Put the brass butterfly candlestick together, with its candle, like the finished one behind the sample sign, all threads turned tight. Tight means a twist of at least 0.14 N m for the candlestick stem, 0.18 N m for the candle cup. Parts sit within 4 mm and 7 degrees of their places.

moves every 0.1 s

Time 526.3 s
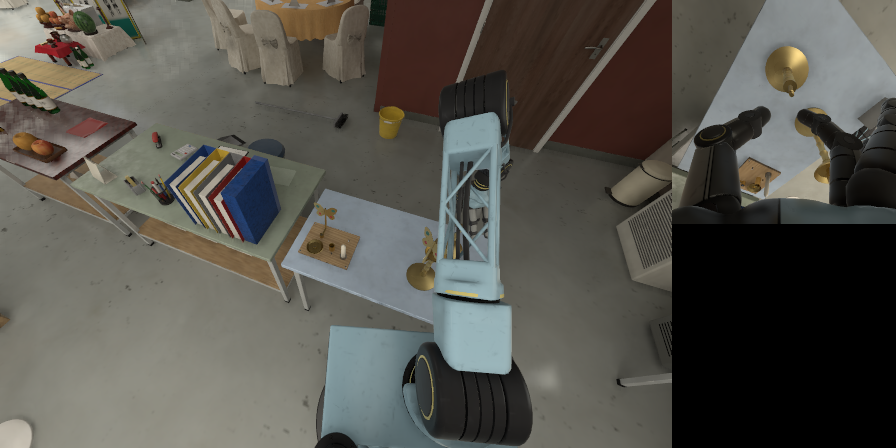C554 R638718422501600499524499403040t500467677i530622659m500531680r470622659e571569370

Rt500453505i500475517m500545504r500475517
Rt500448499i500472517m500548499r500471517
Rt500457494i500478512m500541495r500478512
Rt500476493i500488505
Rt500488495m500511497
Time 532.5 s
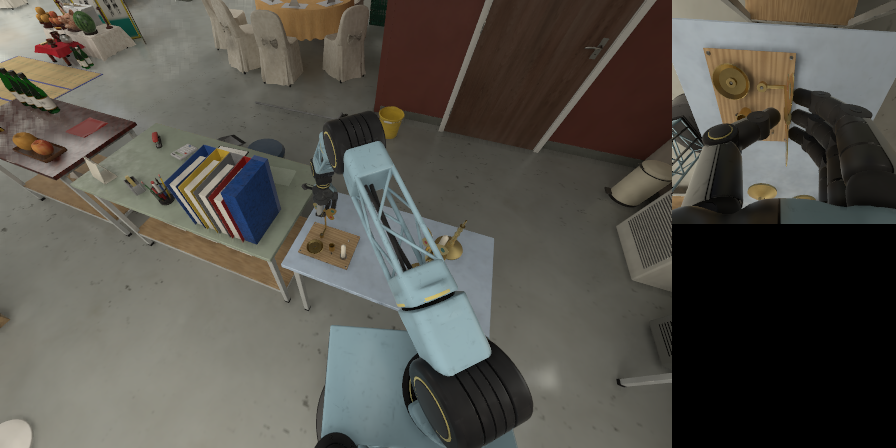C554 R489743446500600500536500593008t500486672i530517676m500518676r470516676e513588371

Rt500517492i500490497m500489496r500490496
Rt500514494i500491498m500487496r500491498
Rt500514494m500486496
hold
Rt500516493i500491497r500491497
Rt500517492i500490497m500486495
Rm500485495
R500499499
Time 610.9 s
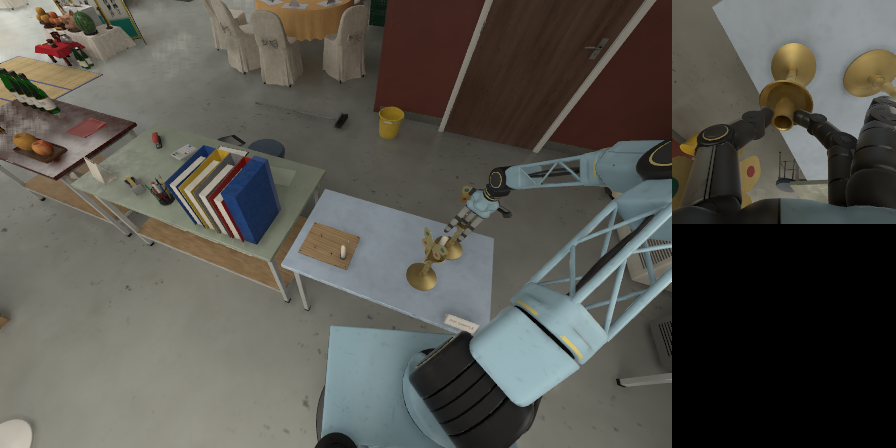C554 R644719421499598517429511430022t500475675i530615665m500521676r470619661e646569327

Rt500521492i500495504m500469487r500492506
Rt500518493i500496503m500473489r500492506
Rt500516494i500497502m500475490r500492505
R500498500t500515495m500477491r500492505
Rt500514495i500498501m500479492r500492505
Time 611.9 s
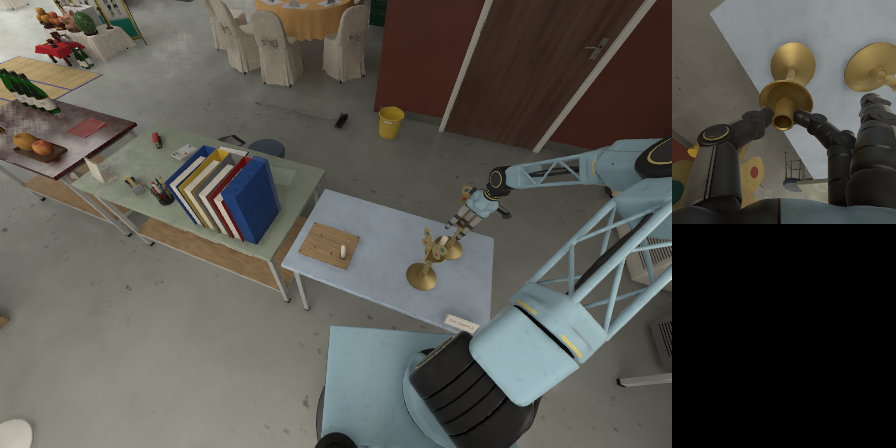C554 R644719421499599517421510439023t500475675i530606672m500522677r470597675e646569327

R500498501500540507500i500498501r500497501
R500498500500545508500t500509497i500498501m500486495
R500499500500546508500t500507498i500496502m500487496
R500499500500546507500t500506498i500497502m500488496
R500499500500546507500t500503499i500499500m500494498
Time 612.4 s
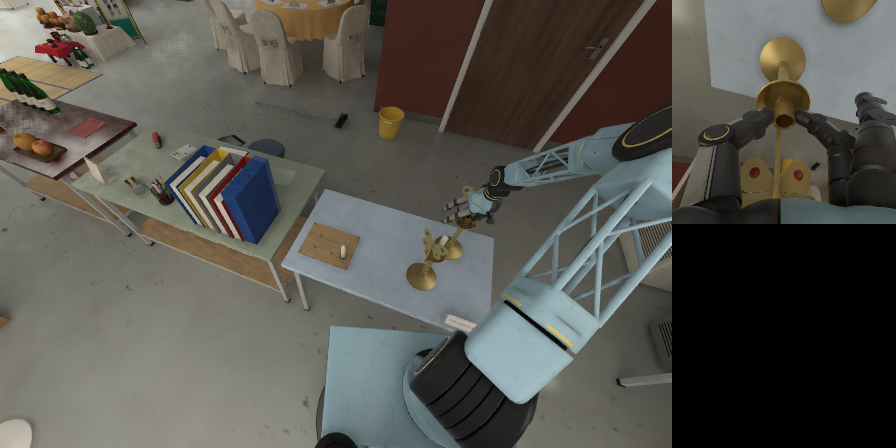C554 R644719421499598518402496519023t500476675i530600674m500522678r470594676e636563334

R500499500499546508500t500499500i500503498m500500499
R500499500499525505500m500501500
R500500500500489498500t500499500
R500500499500463494500t500499500i500501500m500501500
R500500499500454492500t500499500m500501500
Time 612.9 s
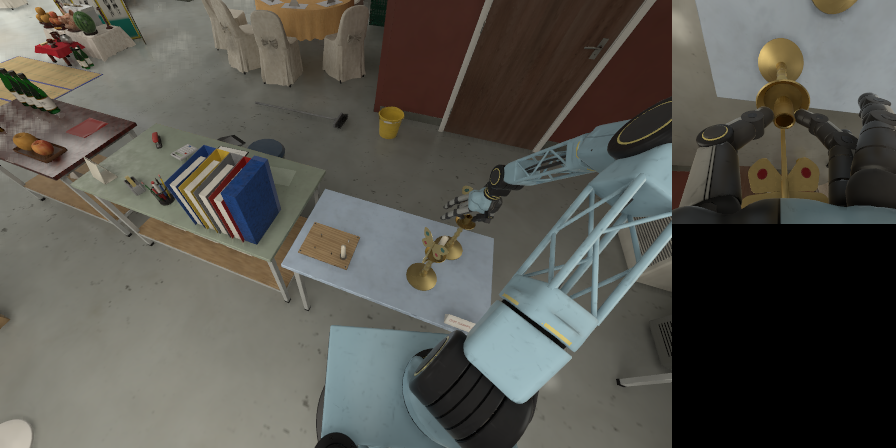C554 R644718421499599517401496516027t500474675i530603672m500525678r470594676e634562335

R500501500500453492500t500497500m500503500
R499501500500454492500t500498500
R500500500501454492500t500499500i500521484m500499500r500530481
R500500499501454493500t500507499i500519486m500489497r500528483
R500500500500475496500t500500501i500518486m500499500r500525483
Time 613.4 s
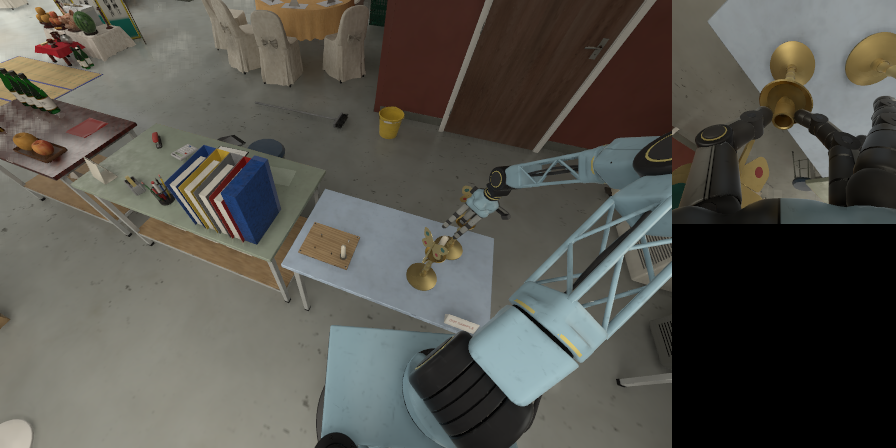C554 R644719421499598517423510437026t500474675i530619661m500523677r470619662e645567328

R500500500500511502500m500500501
R500500501500536506500t500506498i500500501m500488496r500499500
R499500500500545508500t500515495i500492506m500476491r500494505
R500499500500547508500t500517493i500493506m500474489r500492506
R500498500500547508500t500515495i500490508m500478491r500492506
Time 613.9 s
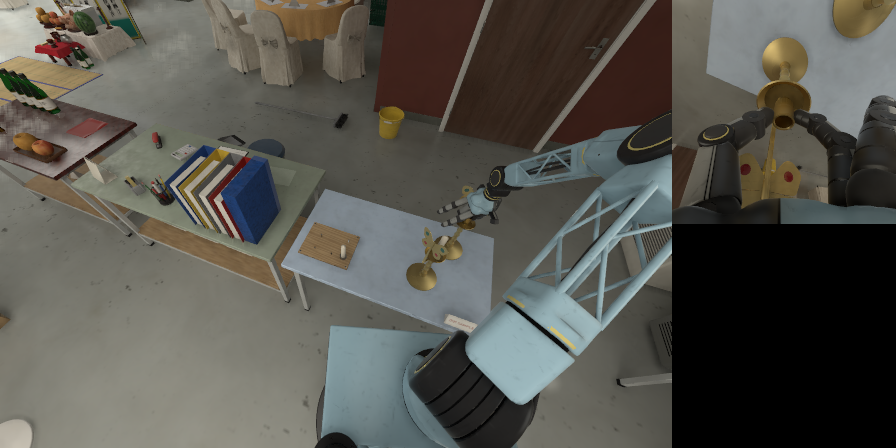C554 R644719421499598517400498502022t500476675i530614666m500521677r470617663e638564332

R500498500500546508500t500507498i500501499m500489496r500498501
R500498500499545508500t500499501i500508493m500499500r500505496
Rt500498501m500500499
R500499500500489498500t500498500m500500499
R501500499500464493500t500499500
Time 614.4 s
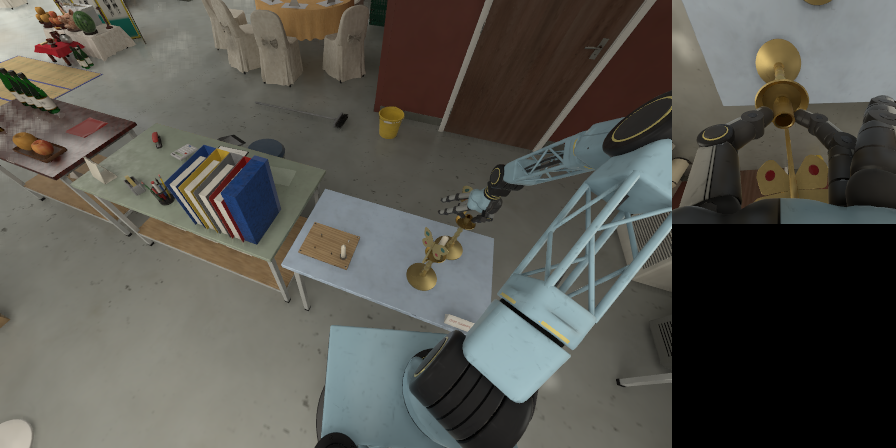C554 R644719421499599517406493533026t500474676i530615665m500524677r470620660e633561336

R501501499500455492500t500498500i500506495m500501500e521510486
R499501500500454492500m500502500
R500500500500455493500t500498500
R500500500500455493500t500499500i500508493m500501500r500504497
R500501500501456493500t500509497i500505495m500486496r500501500
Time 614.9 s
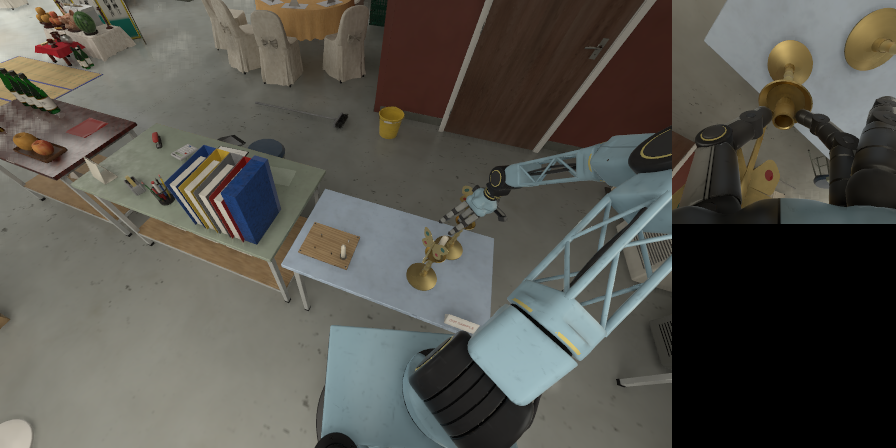C554 R644719421499599517414508450030t500472676i530619662m500525677r470623658e643567329

R500500500t500501500i500506494m500500501r500503498
R500500500500510502500m500499500
R500499500500535506500t500509497i500503497m500485495r500499501
R499500500500544507500t500519493i500499500m500471487r500494505
R500499500500546507500t500521492i500496503m500468486r500490508
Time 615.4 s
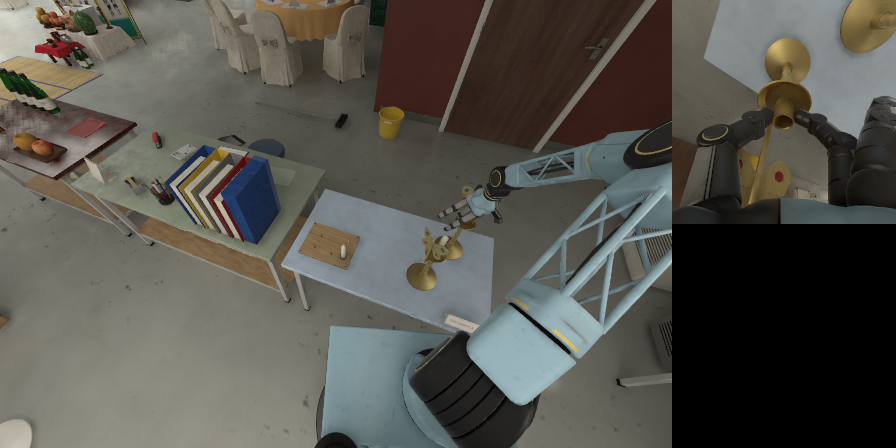C554 R644719421499598517403503476023t500475675i530617664m500522677r470622659e641565331

R500499500500546508500i500495504m500471487
R500499500500545508500t500509497i500501500m500484495r500499501
R500498500499544508500t500499500i500505496m500499500r500506495
R500499501500524504500t500498500m500500499
R499499500500489498500t500498501
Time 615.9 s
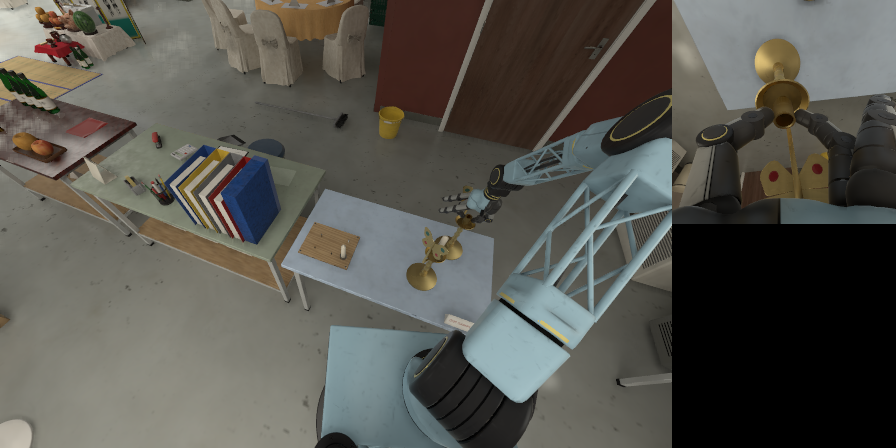C554 R644719421499598517411491545026t500474675i530613667m500524678r470618662e632561336

R500500499500465494500t500499500i500504497m500500499
R501501500500458493500t500499500m500501500
R500501500500457493500t500498500m500501500
R499500500500457493500t500499500
R500500499500457493500t500502501i500508492m500502501r500507494
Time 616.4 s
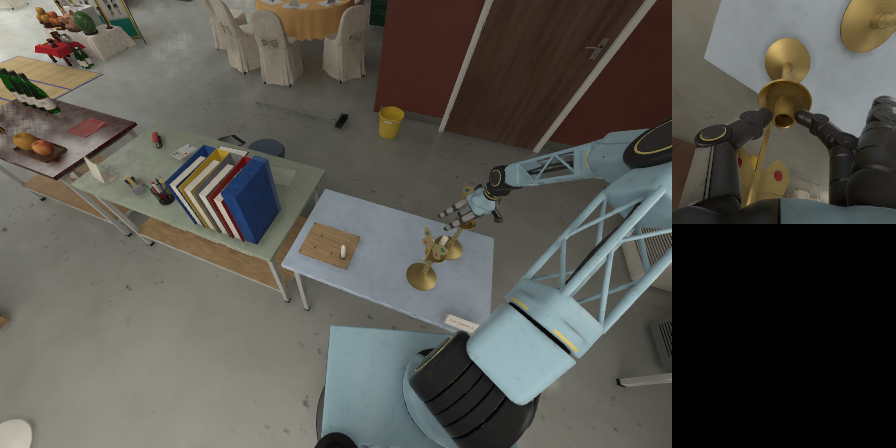C554 R644719421499599517405504468029t500473675i530617664m500525677r470618663e641565331

R500501499500458493500t500508498i500506494m500487496r500505496
R500500500501476496500t500517494i500502498m500472489r500501499
R499500501501509501500t500525489i500497502m500462481r500494505
R500499501500533505500t500522491i500495504m500467485r500492507
R499499501500542507500t500520492i500495504m500469486r500492506
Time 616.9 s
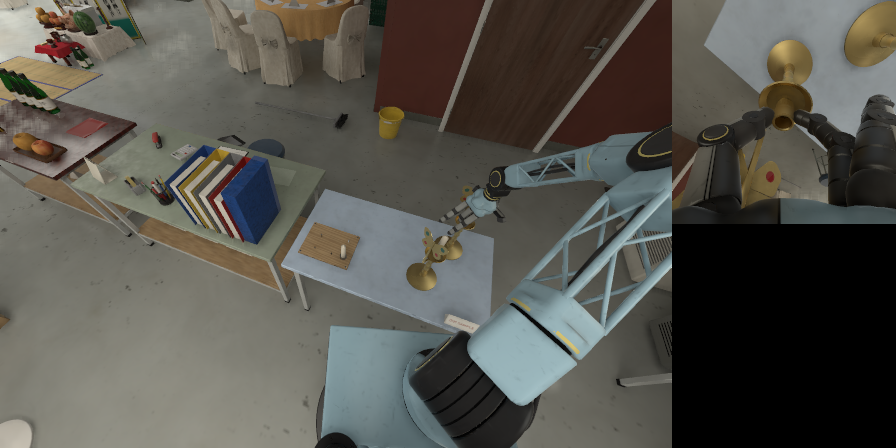C554 R644719421499599517405505469022t500476674i530612668m500522677r470616664e642566330

R500499501500545508500t500518493i500497502m500472488r500492506
R500498501500545508500t500517494m500473489r500495504
R500498501500544508500t500508498m500485495r500501499
R500499501500542507500t500499500i500502499m500499499r500505497
R500499501500523504500m500499499
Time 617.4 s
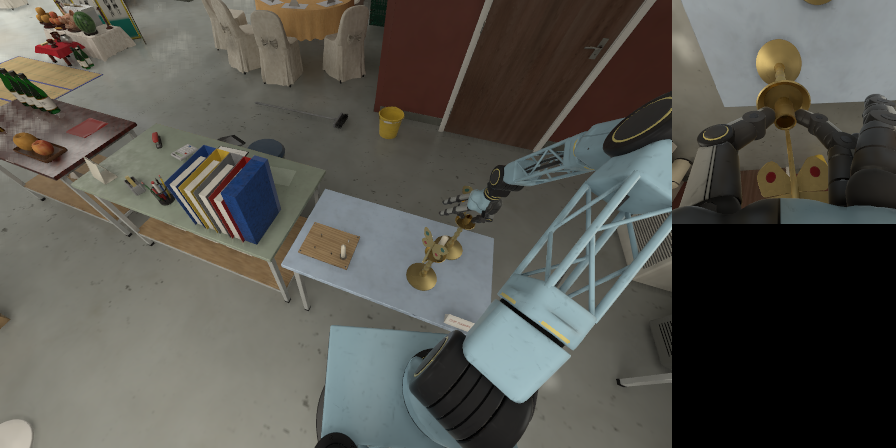C554 R644719421499598517411491545025t500476674i530610669m500524678r470612667e633561336

R499499501500491499500t500498500m500499499
R500500500500468495500t500499500m500500499
R501500500500460493500t500499500
R500501500500459493500m500501499
R499500500500459493500e520511486
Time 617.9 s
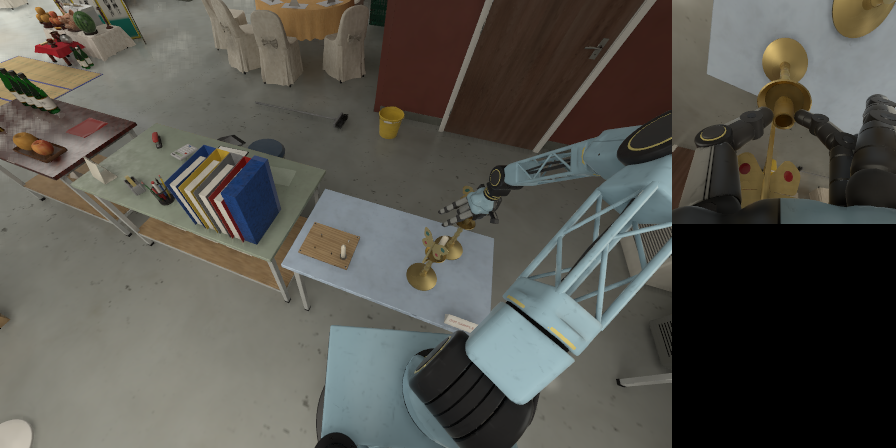C554 R644719421499599517401501486028t500473674i530611668m500525677r470612667e639564332

R500500500501459493500t500502500i500513489m500495499r500512490
R500500499501460493500t500512497i500510492m500480494r500509493
R500500500500469495500t500522492i500503497m500466485r500503497
R500500500500485498500t500524491i500492506m500464483r500495504
Ri500492506r500492506
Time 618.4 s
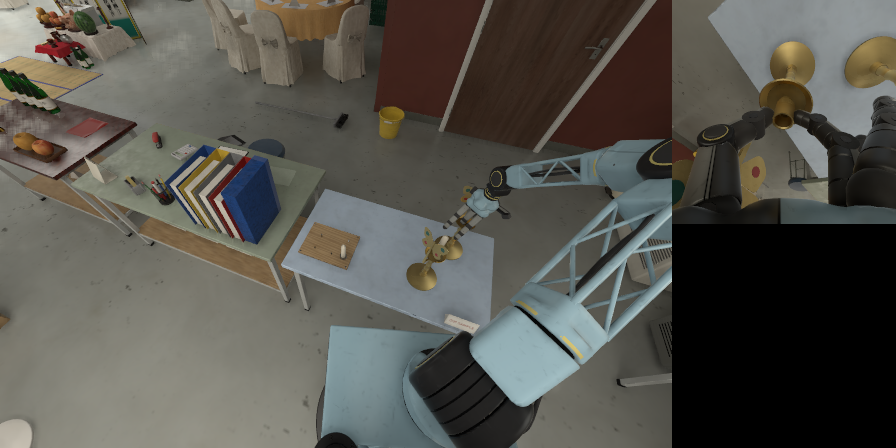C554 R644719421498598517422510438022t500476674i530615665m500521676r470614666e646569327

R500500500t500522491i500492505m500468485r500495504
Rt500519492i500492505m500470487r500496503
Rt500518494i500492505m500472489r500496502
Rt500517494i500492505m500474490r500497502
R500501499t500516494i500492505m500475490
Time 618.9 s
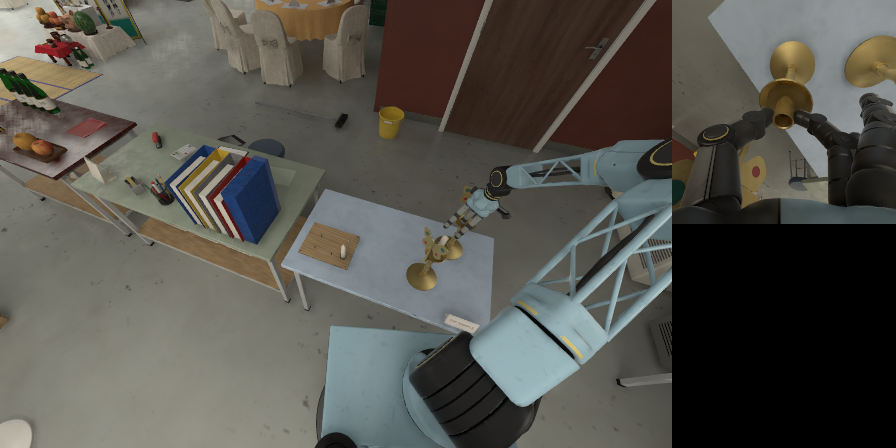C554 R644718421498598517421509439022t500476675i530604672m500521676r470608670e646569327

Rt500515495i500493504m500476491r500496503
R501501500500500499500t500514495m500478492r500497502
Rm500479492r500499500
Rt500513496m500480493r500502499
R501502499500503500500t500512496i500499500m500481493
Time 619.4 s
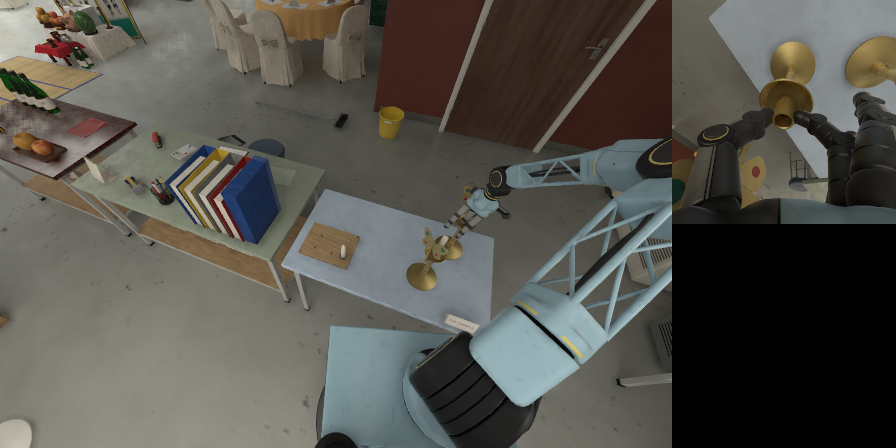C554 R644718421499598517421510439022t500475675i530598675m500521676r470603673e646568327

R501502499500516503500
R501501500500530505500i500499500m500482494
R501501500500540507500i500498501
R501501500500544507500
R501501500500545507500t500510497
